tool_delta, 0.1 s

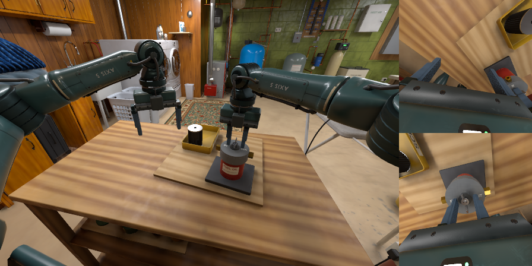R 120 284 414, 0 100 -1, 93 0 -37, 35. L -126 234 423, -1 100 0, 94 1 33, 110. Base. Camera 447, 0 51 86, 100 0 0

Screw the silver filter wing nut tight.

R500500500500500503465 B500500500
